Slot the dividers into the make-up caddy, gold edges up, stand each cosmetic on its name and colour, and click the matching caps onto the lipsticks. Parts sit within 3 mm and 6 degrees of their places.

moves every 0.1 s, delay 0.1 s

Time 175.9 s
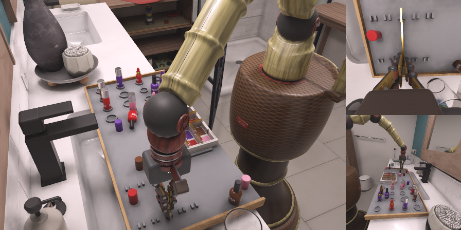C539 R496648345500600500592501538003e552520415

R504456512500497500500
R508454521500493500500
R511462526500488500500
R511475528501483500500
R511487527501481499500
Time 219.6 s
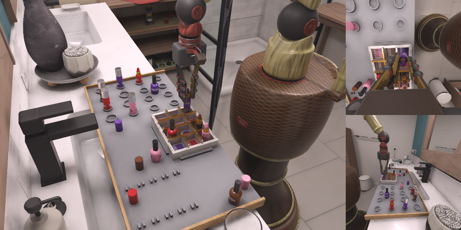C539 R512632439500600500592500538022e578488469

R501507501
R501515502
R501519502
R500517501
R501513501
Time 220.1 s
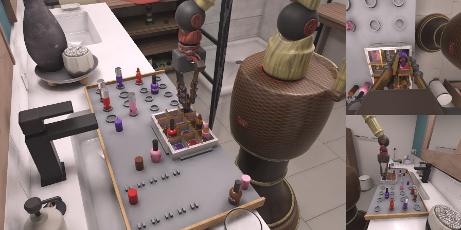C539 R512640439500600500592500538022e573490467

R501508501
R501504501
hold
hold
R501499501500500500512
hold
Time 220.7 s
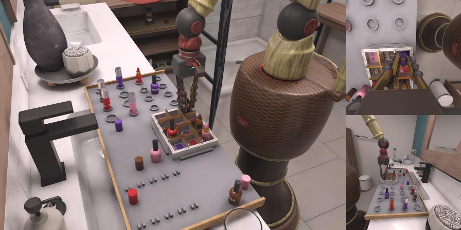C539 R512642439500600500592500538022e572491467

hold
hold
hold
hold
hold
hold
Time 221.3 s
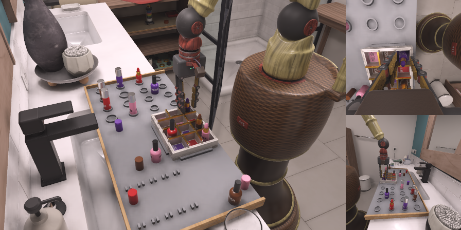C539 R512642439500600500592500538034e572491467

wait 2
R495490508
R487482517500500500506
R477480530
R469485540
R464488544
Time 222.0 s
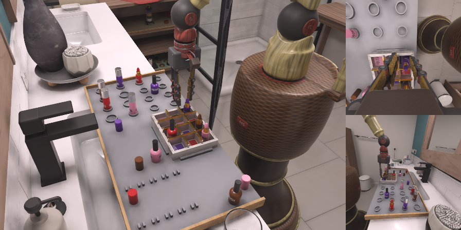C539 R505636448500600499592501538034e571490472

R464490545
R464490545
R464490545
R465490545
R465491545501500501500
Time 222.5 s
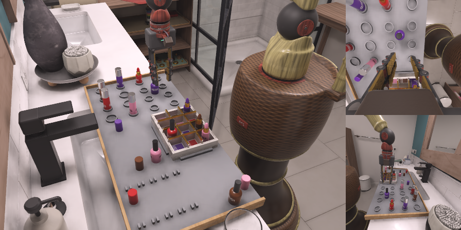C539 R486631471500600499592500538040e562492479

R464490544
R466491543
R469496539
R475502532
R485507520
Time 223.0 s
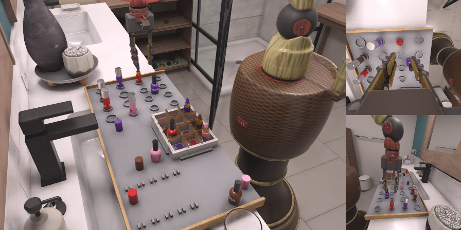C539 R468628493500600499592501538040e551497487

R493509509
R499506502
R501501500
hold
R501499500
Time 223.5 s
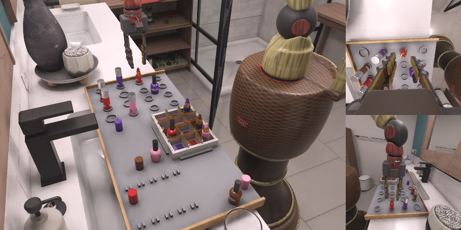C539 R465632497499600500592501538040e548499488

hold
hold
R502498499
R502498498
hold
